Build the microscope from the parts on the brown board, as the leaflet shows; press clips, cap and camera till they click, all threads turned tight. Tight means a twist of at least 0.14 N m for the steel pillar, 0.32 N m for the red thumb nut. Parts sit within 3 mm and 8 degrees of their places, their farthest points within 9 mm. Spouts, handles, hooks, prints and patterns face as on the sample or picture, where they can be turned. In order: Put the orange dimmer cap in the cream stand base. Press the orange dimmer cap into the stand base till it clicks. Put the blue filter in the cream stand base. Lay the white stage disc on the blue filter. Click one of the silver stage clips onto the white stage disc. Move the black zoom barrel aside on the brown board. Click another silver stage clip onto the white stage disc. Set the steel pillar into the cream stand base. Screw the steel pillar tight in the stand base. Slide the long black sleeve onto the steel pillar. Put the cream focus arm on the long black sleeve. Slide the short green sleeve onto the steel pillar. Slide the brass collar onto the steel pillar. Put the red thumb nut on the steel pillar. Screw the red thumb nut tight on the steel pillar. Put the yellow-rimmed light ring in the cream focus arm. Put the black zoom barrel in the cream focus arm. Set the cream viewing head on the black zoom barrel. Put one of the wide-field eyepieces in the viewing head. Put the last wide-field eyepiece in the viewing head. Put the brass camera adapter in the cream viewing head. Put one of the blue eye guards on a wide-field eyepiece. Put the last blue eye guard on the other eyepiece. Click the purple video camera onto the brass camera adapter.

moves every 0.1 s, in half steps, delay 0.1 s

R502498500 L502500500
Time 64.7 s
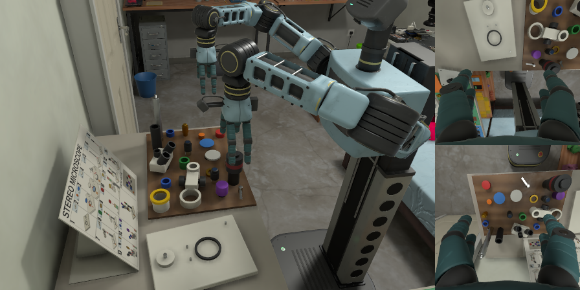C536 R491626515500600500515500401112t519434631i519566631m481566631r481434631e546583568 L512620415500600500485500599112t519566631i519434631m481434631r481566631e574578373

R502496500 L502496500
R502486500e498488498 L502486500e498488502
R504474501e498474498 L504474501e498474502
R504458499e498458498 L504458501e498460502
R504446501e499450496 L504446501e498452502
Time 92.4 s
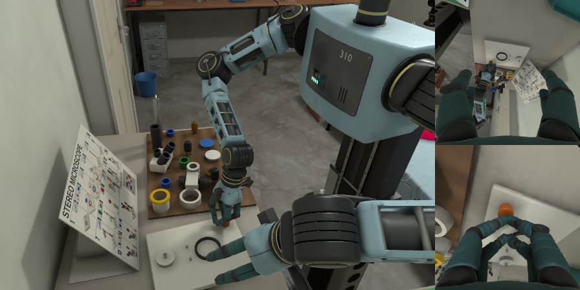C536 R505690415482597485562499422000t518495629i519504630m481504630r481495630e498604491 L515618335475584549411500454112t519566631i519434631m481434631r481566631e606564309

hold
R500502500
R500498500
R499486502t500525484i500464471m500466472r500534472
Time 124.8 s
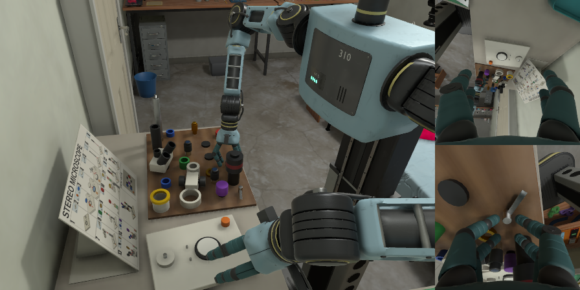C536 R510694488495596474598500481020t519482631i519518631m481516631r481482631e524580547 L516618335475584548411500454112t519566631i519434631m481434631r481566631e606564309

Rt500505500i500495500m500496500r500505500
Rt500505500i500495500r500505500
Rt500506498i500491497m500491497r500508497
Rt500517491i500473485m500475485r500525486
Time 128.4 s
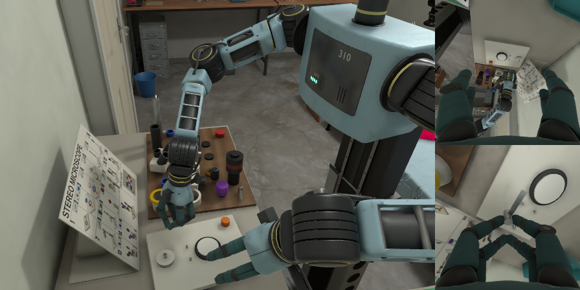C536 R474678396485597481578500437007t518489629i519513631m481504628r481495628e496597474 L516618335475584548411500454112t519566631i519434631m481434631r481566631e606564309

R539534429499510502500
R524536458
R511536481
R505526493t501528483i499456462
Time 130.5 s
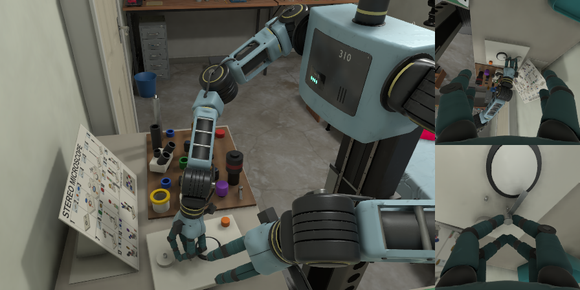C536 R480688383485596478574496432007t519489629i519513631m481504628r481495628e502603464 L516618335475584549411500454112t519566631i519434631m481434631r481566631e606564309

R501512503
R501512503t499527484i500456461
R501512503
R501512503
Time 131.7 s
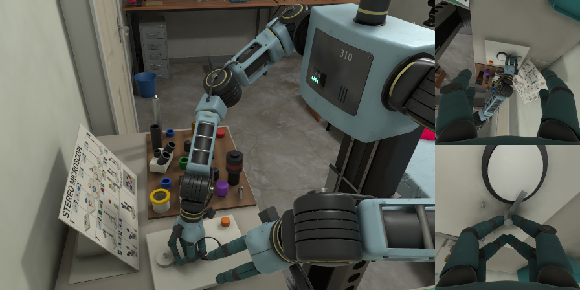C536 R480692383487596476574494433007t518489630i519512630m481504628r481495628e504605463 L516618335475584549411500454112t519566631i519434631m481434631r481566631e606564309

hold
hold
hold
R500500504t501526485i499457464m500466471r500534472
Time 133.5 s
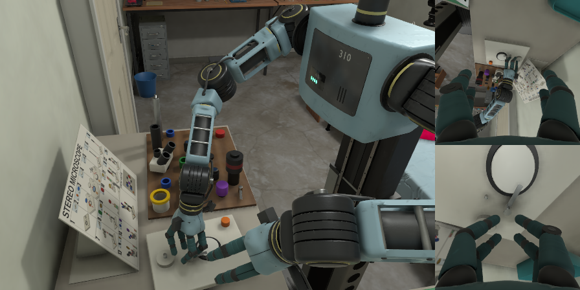C536 R480686383486596476574494433023t518480631i519520631m481519631r481481631e501602466 L516618335475584549411500454112t519566631i519434631m481434631r481566631e606564309

R517490517500492500500t500488500i500512500m500513500r500487500
R534480534501480498500t500477500i500523500m500523500r500476500
R557468560501462496500i500521500
R574462577502448494500r500486500
R584458589502438494500
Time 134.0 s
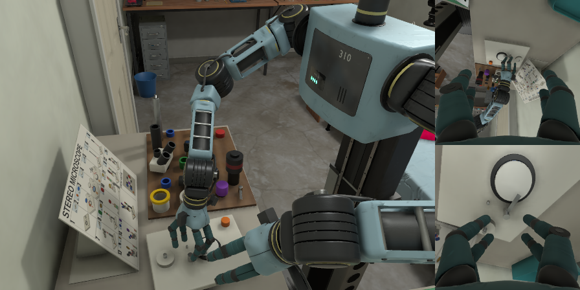C536 R486682389490596475582493443063t518460631i519539631m481538631r481461631e497600476 L516618335475584549411500454112t519566631i519434631m481434631r481566631e606564309

R591456594500434494500m500503500e476466593
R588454597498432495500
R586456601496432494500
R578454606496432494500
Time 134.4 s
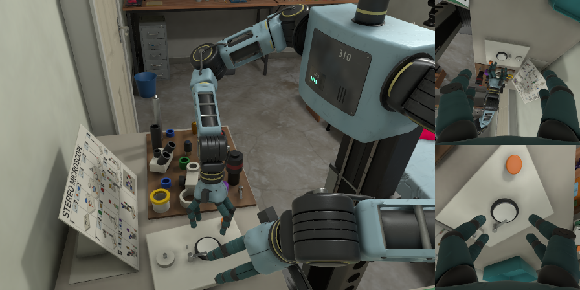C536 R501675404502596473597492477068t518458631i519542631m481542631r481458631e493594493 L516618335475584549411500454112t519566631i519434631m481434631r481566631e606564309

R571454612494432493500
R561454617491432495500
R551456621487432495500
R539456625485432494500e538448621
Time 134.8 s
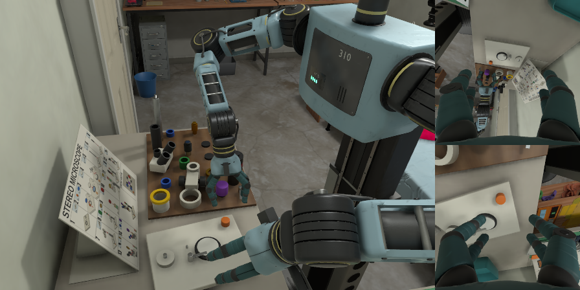C536 R512667422515595472598489516068t518458631i519542631m481542631r481458631e496588512 L516618335475584549411500454112t519566631i519434631m481434631r481566631e606564309

R529456628483432494500
R520456629481434495500
R516460630478434496500
R513468626478438496500
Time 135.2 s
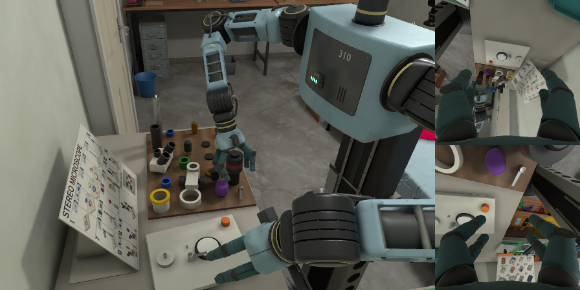C536 R517660444528591471584491553069t518458631i519542631m481542631r481458631e507579533 L516618335475584549411500454112t519566631i519434631m481434631r481566631e606564309

R512476617478444496500
R509490597482456497500
R506504575486466497500
R503516548492480499500
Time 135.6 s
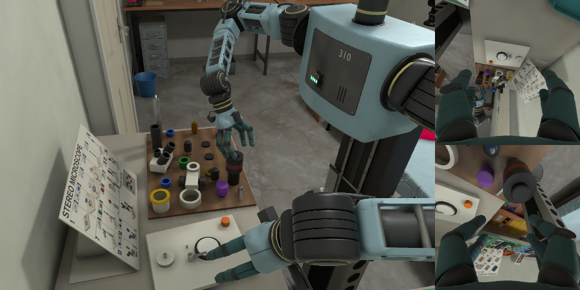C536 R519656462538587470564499576069t518458631i519542631m481542631r481458631e520575545 L516618335475584549411500454112t519566631i519434631m481434631r481566631e606564309

R502520529
R501516513500496500500
hold
hold
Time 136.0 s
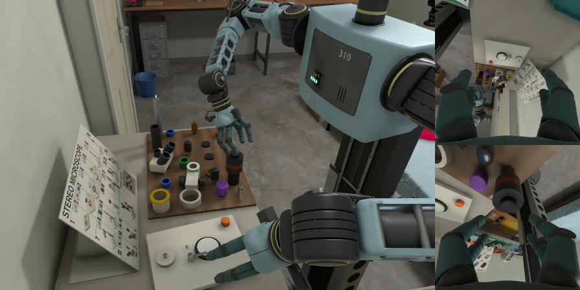C536 R519659467541586470559500581069t518458631i519542631m481542631r481458631e521575546 L516618335475584548411500454112t519566631i519434631m481434631r481566631e606564309

hold
hold
R502500501
hold
R503502499
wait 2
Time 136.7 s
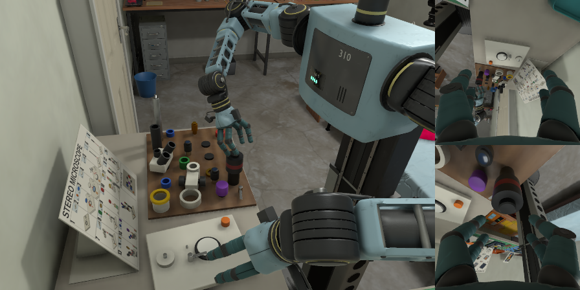C536 R519660467541587471559500581069t518458631i519542631m481542631r481458631e521575545 L516618335475584548411500454112t519566631i519434631m481434631r481566631e606564309

hold
R502516501
R501532503
R501544503
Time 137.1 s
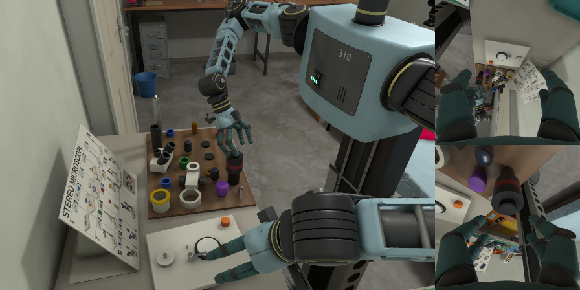C536 R519662467541587471559500581069t518458631i519542631m481542631r481458631e520576545 L516618335475584548411500454112t519566631i519434631m481434631r481566631e606564309

R501546503499502502500
R502540501
R504532501
R502520501
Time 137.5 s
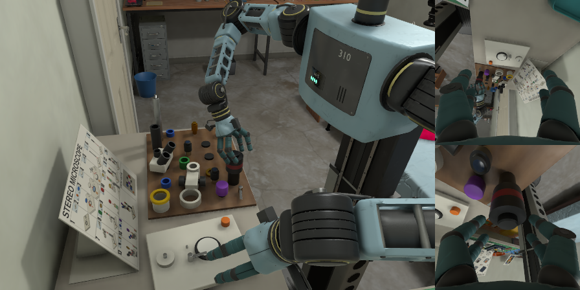C536 R519669467540587470559500580069t518458631i519542631m481542631r481458631e518578543 L516618335475584548411500454112t519566631i519434631m481434631r481566631e606564309

hold
hold
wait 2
R502500501t500512500i500488500m500488500r500511500
R502502501
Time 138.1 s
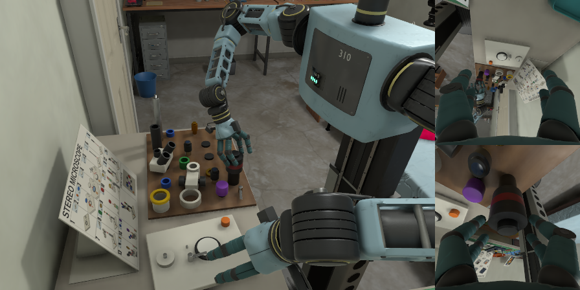C536 R519670467540587470560500580068t518458631i519542631m481542631r481458631e517579543 L516618335475584548411500454112t519566631i519434631m481434631r481566631e606564309

Rt500512500i500488500m500488500r500511500
Rt500499500i500501500m500488500r500512500
Ri500501500m500488500r500512500
Rm500487500r500513500
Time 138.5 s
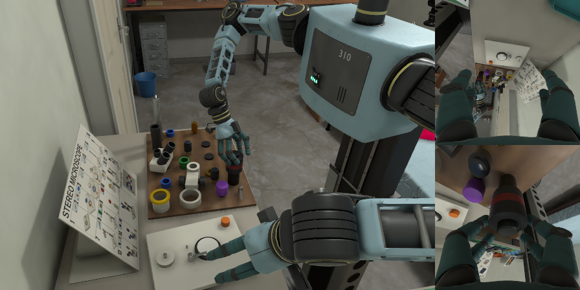C536 R519671467540587470560500580056t518465631i519537631m481527632r481472632e517579542 L516618335475584548411500454112t519566631i519434631m481434631r481566631e606564309

Rm500487500r500513500
Rt500501500i500499500m500493500r500508500
Rt500514497i500478496m500483492r500517492
Rt500528492i500459486m500469480r500531480
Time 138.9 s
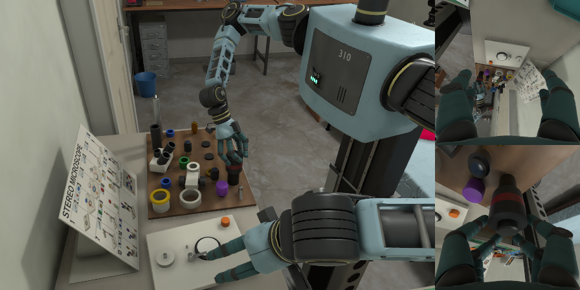C536 R519671467540587470560500580057t518464631i519537631m481515631r481485631e517579542 L516618335475584548411500454112t519566631i519434631m481434631r481566631e606564309

Rt500536486i500448475m500462469r500538469
Rt500534487m500471476r500529476
Rt500536486i500447472m500469476r500531476
Ri500446472
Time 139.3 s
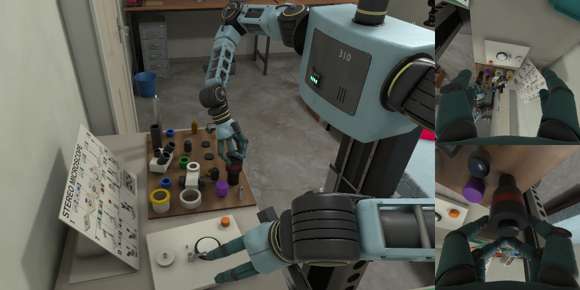C536 R519671467540587470560500580051t518468630i519535631m481504626r481495626e517579542 L516618335475584548411500454112t519566631i519434631m481434631r481566631e606564309

hold
R501496503
R500486504
R498474512
R493460530502508501500
R487454553504520501500
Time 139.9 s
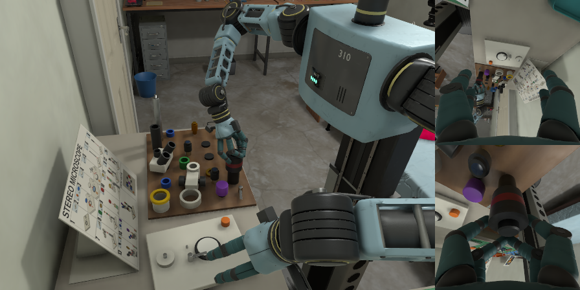C536 R518668468540587470560500580051t518468630i519535631m481504626r481495626e520577544 L516618335475584548411500454112t519566631i519434631m481434631r481566631e606564309

R480456576507540505500
R477466590509556505500
R476476598506568507500e619460547
R475486602505572504500e618468531
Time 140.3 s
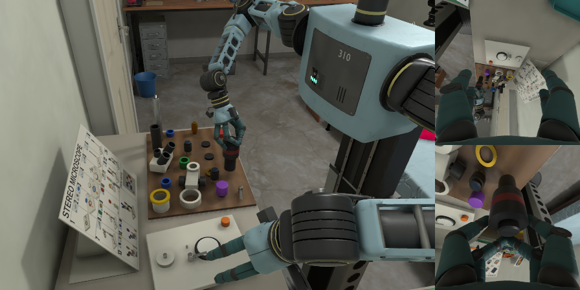C536 R515662480530589465577499564051t518468630i519535631m481504626r481495626e537570553 L516618335475584549411500454112t519566631i519434631m481434631r481566631e606564309

R473492601501572503500
R473498601499572502500
R474504599496572500500
R476510598494570500500e570488501
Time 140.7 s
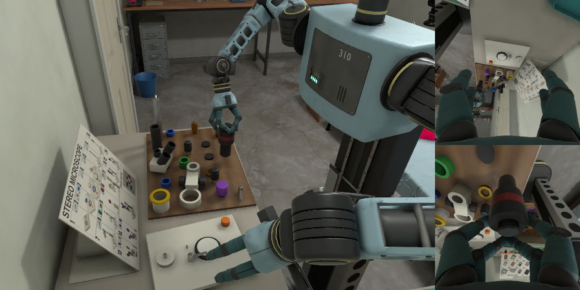C536 R509661497512589456597500526051t518468630i519535631m481504626r481495626e555565556 L516618335475584548411500454112t519566631i519434631m481434631r481566631e606564309

R479518584492560499500e549500499
R484524565494546500500e532508499
R491526541496528499500e511514500
R495524524
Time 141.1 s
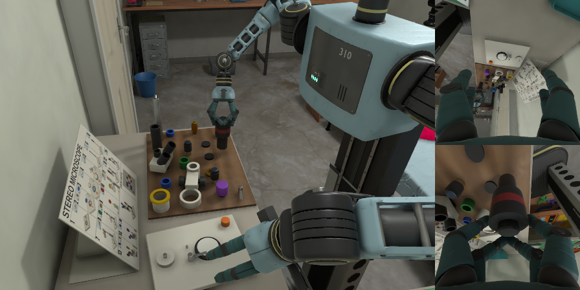C536 R505664510496587450600500493051t518468630i519535631m481504626r481495626e561566556 L516618335475584548411500454112t519566631i519434631m481434631r481566631e606563309

R500516511
hold
hold
hold
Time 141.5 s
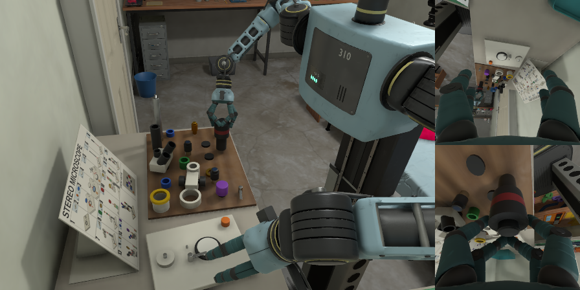C536 R505667512495586450599499489051t518468630i519535631m481504626r481495626e561567556 L515618335475584548411500454112t519566631i519434631m481434631r481566631e606563309

hold
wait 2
R503496499
R503496499
hold
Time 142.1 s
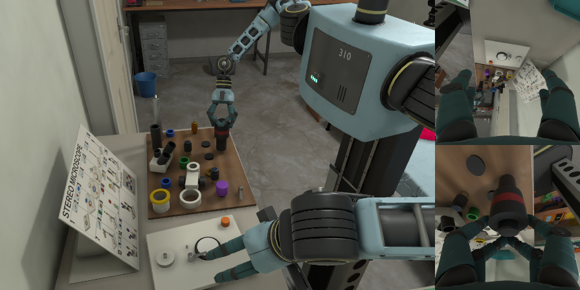C536 R505667512495587450599500489051t518468630i519535631m481504626r481495626e561567556 L515618335475584548411500454112t519566631i519434631m481434631r481566631e606563309

hold
hold
R502500501
R502504501
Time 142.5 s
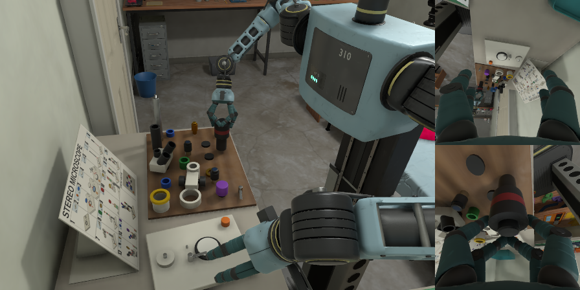C536 R505667512495587450599500489051t518468630i519535631m481504626r481495626e560567556 L516618335475584548411500454112t519566631i519434631m481434631r481566631e606563309

R502508501
R502510501
R502510501
R502508501
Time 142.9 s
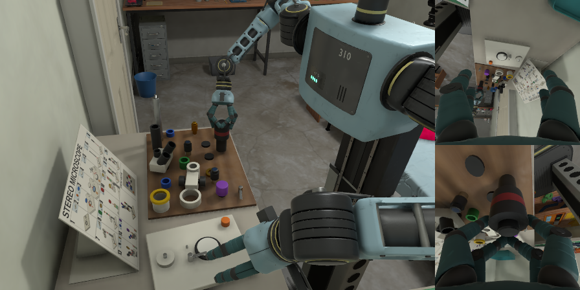C536 R505669512495587450599499489051t518468630i519535631m481504626r481495626e559568556 L516618335475584548411500454112t519566631i519434631m481434631r481566631e606563309

R503508499
R503508499
hold
hold
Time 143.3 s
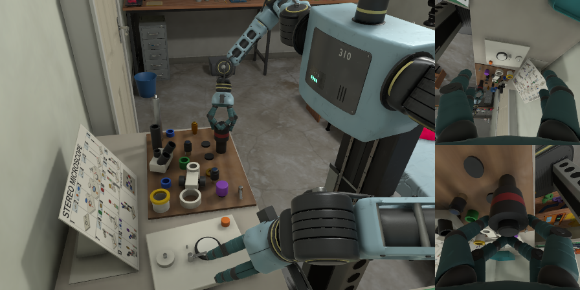C536 R505671511495587450599500490051t518468630i519535631m481504626r481495626e558568556 L516618335475584548411500454112t519566631i519434631m481434631r481566631e606563309

R502496501
hold
R502498501t501535487i499447471m500469475
hold
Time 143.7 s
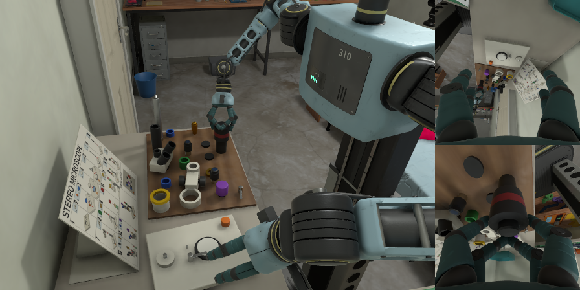C536 R505671512495587450599500489051t518468630i519535631m481504626r481495626e558568556 L516618335475584548411500454112t519566631i519434631m481434631r481566631e606563309

hold
hold
Rt499524493i499461486m500478485r500522485
Rt500506499i500490498m500494497r500506497
R502496501t500498500i500502500m500501500r500499500
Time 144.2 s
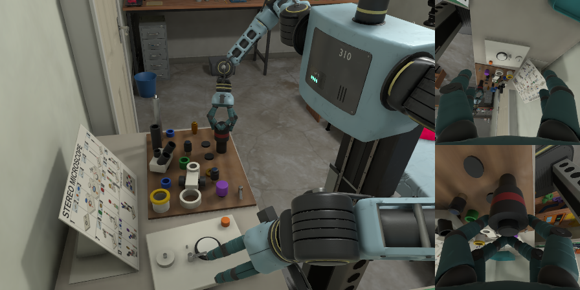C536 R505671512495587450599500489052t519468630i519535631m481505626r481495626e558568556 L516618335475584548411500454112t519566631i519434631m481434631r481566631e606563309

R504492501t500496500i500503500m500503500r500497500
R504474501t500494500i500506500m500509501r500491501
R502454501t500486501i500514500m500530504r500471504
R502442501t500489501i500510500m500530504r500470504
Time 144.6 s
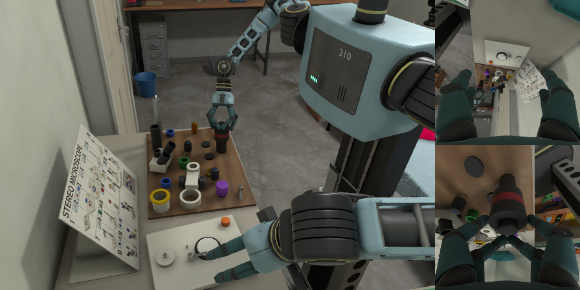C536 R505668512495587450599500489062t519462630i519540631m481511627r481489627e560566556 L516618335475584548411500454112t519566631i519434631m481434631r481566631e606563309

R502442501t500496501i500503500m500525503r500475503
R502460501t500504500i500495500
Ri500494500m500507500r500493500
hold
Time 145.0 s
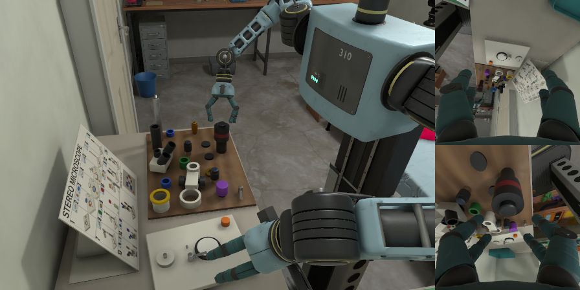C536 R505660512495587451599500489072t519456631i519545631m481539631r481461631e564563555 L516618335475584548411500454112t519566631i519434631m481434631r481566631e606563309

hold
hold
R503478499504488506500t500512500i500489500m500488500r500512500
R500456494510472512500i500488500e520490497
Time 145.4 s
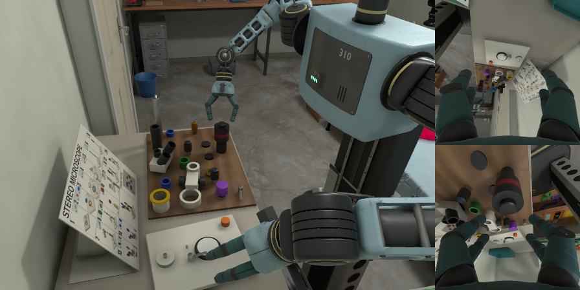C536 R505659512495587451600500491064t519460631i519540631m481539631r481460631e565563555 L516618335475584548411500454112t519566631i519434631m481434631r481566631e606563309

R499438480515454518500t500512500i500488500m500488500r500512500
R498438465519442522500t500512500i500488500m500488500r500512500
R494456447521434523500t500511500i500488500m500490500r500511500
R493480433521432523500t500509498i500486497m500486497r500514497
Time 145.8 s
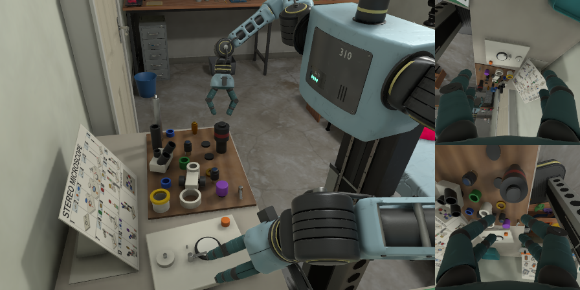C536 R504650507498591459597511521033t519477631i519526631m481524631r481476631e566560555 L516618335475584548411500454112t519566631i519434631m481434631r481566631e606563309

R490504424520430520500t500503500i500495500m500496500r500504500e425512506
R492522424519428518500t500509497i500485495m500485495r500514495e408526502
R494532425518428515500t500518493i500474488m500474488r500526488
R500538425518426515500t500498501i500503501m500503501r500497501
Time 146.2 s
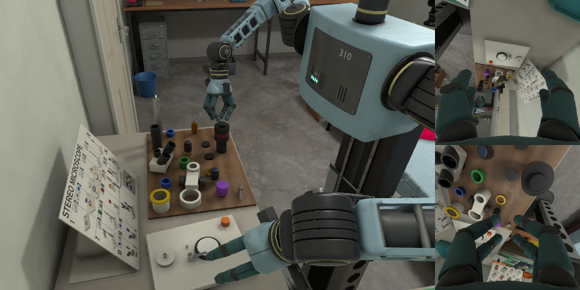C536 R503652495503596471578516561005t519488628i519509627m481509627r481491627e551564556 L516618335475584548411500454112t519566631i519434631m481434631r481566631e606563309

R506540427517426513500i500511504
R514542428515426510500
R520542430514426507500
R527542433515426506500
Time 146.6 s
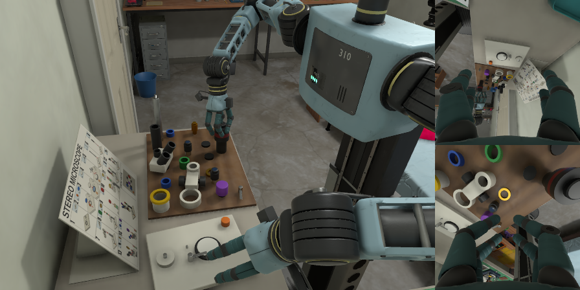C536 R504659483508598483544512589023t519480631i519519631m481519631r481481631e533570552 L516618335475584548411500454112t519566631i519434631m481434631r481566631e606563309

R532542437514426503500
R539542440515426501500
R546542445514426497500e412548433
R551542449513426494500
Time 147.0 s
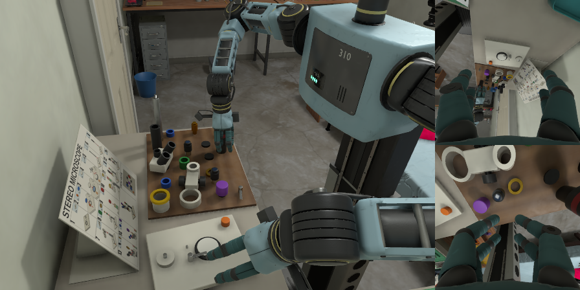C536 R510667472512599496501504600024t519480631i519520631m481519631r481480631e517579542 L516618335475584548411500454112t519566631i519434631m481434631r481566631e606563309

R552542451511424493500
R552544453510424491500
R551546455509426488500
R548550458507428486500
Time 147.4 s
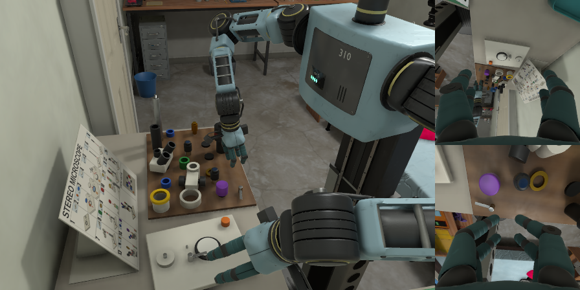C536 R519675464516598509458499591024t519480631i519520631m481519631r481480631e505587528 L516618335475584548411500454112t519566631i519434631m481434631r481566631e606563309

R540550466506438485500
R531548475504450489500
R520540486503468493500
R511532493
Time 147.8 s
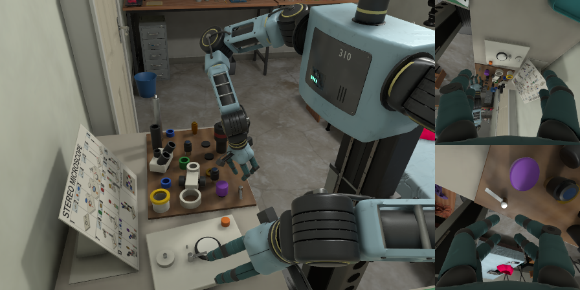C536 R524683459519597518432500573024t519480631i519520631m481519631r481480631e500594516 L516618335475584548411500454112t519566631i519434631m481434631r481566631e606563309

R504520500
hold
hold
hold
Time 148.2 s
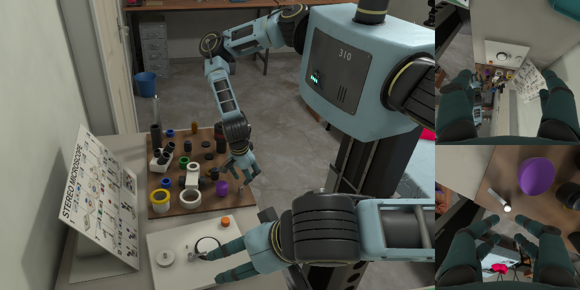C536 R525685459519596518430500572024t519480631i519520631m481519631r481480631e500596515 L516618335475584549411500454112t519566631i519434631m481434631r481566631e606563309

hold
hold
hold
R500500504
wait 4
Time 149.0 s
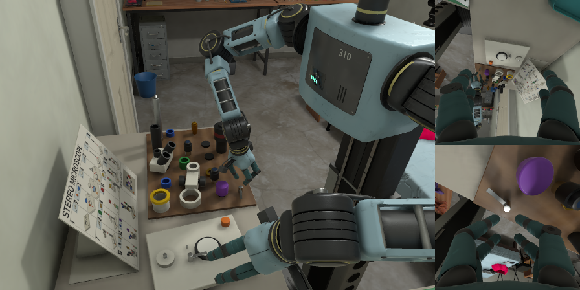C536 R525685459519596518430500572024t519480631i519520631m481519631r481480631e500596515 L516618335475584548411500454112t519566631i519434631m481434631r481566631e606563309

R502522501
R501542503499498502500
R501552503
R501544503
R501528503
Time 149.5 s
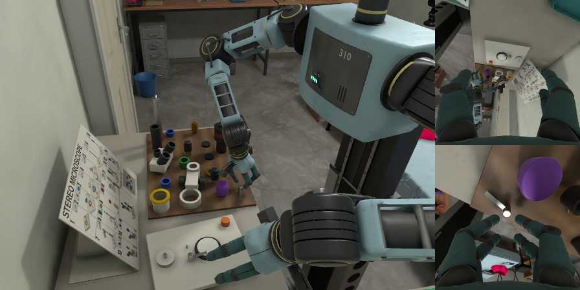C536 R524692459518597518430500571024t519480631i519520631m481519631r481480631e501599513 L516618335475584548411500454112t519566631i519434631m481434631r481566631e606563309

hold
hold
hold
hold
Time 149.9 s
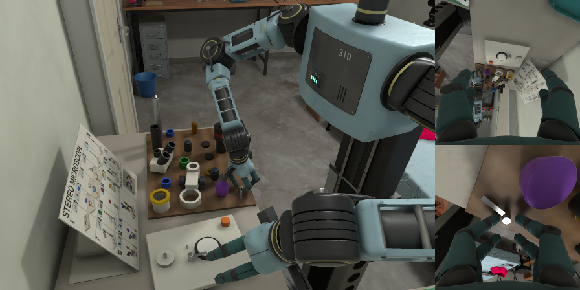C536 R525694459518597518430500571024t519480631i519520631m481519631r481480631e501600512 L516618335475584549411500454112t519566631i519434631m481434631r481566631e606563309

R502500501t500505500i500495500m500495500r500505500
R502502501
Rt500505500i500495500
Rt500505500i500495500m500495500r500505500
Rt500505500i500495500m500495500r500505500
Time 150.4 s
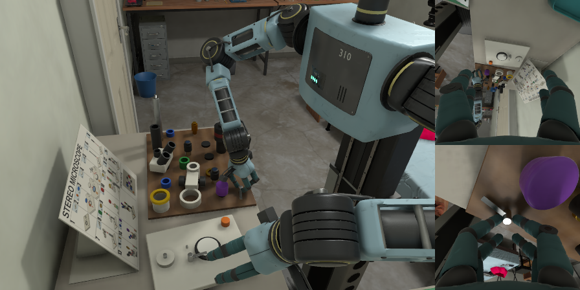C536 R525695459518597518430500571013t519486631i519515631m481514631r481485631e501600512 L516618335475584549411500454112t519566631i519434631m481434631r481566631e606563309

Rt500501500i500499500m500498500r500502500
Rt499512494i500481491m500483492r500517492
Rt499522487i500465478m500469480r500531480
Rt500526484i500460471m500466474r500534474
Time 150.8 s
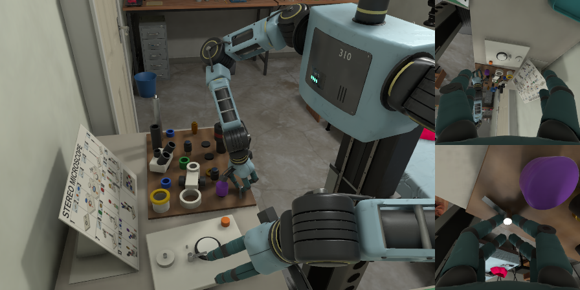C536 R525695459518597518430500571009t518489630i519513631m481505628r481495628e501600512 L516618335475584549411500454112t519566631i519434631m481434631r481566631e606563309

Rm500471477r500529477
R502492501t500527483i500457465m500467472r500533473
R500478500i500456464r500533472
R498458493498494499500e489478502
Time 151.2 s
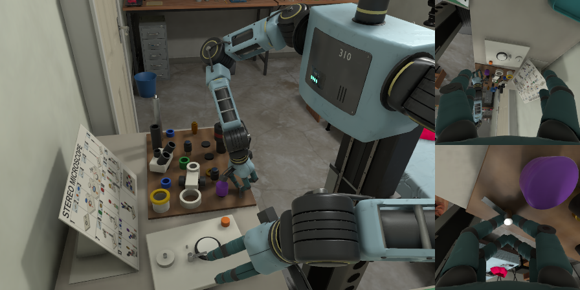C536 R525693459518597518430500571007t518489629i519513631m481505627r481495627e501599513 L516618335475584549411500454112t519566631i519434631m481434631r481566631e606563309

R496434482496482500500e482468496
R490424458493464502500
R484426430490444503500
R478444404489430502500
